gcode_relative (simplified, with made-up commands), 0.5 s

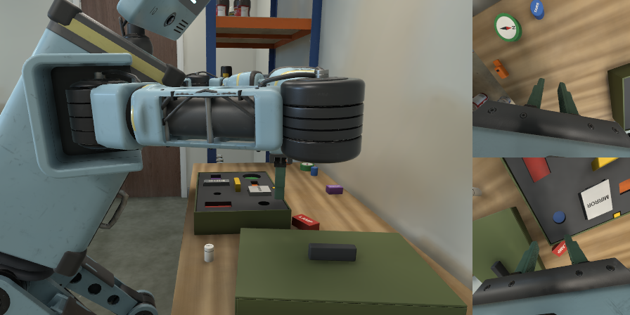R 421 -165 99, 0 0 -100, 41 91 0, 51. L 604 263 101, 0 0 -100, -73 -68 0, 28. Base. Camera 119 -815 341, 29 93 -23, 96 -29 1

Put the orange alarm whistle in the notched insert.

T2 G91 G1 X63.3 Y91.8 Z-27.5 A-0.2 B0.1 C31.2 S27.6
